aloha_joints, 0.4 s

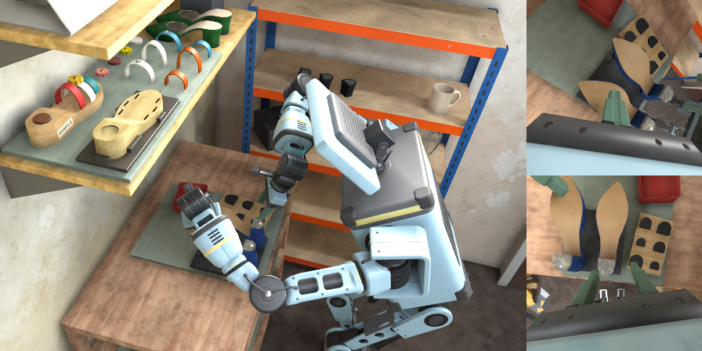R joints 152 11 -102 113 -85 80 88, 440 5 191, 38 -5 -92, 18 -98 13, 56. L joints 107 22 -52 74 -90 101 -21, 594 96 174, -9 -45 -89, -93 -27 24, 0. Torso joints 358. Base. Camera 374 1098 1283, 5 -75 -66, -99 -12 6
[1.864, 0.385, -0.902, 1.285, -1.564, 1.763, -0.369, 0.00, 2.646, 0.187, -1.781, 1.970, -1.491, 1.395, 1.539, 0.51, 0.358, 0.000, 0.000, 0.000]

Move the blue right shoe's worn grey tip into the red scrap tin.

[1.863, 0.386, -0.901, 1.287, -1.564, 1.762, -0.369, 0.00, 2.626, 0.119, -1.814, 1.943, -1.558, 1.376, 1.930, 0.51, 0.358, 0.000, 0.000, 0.000]
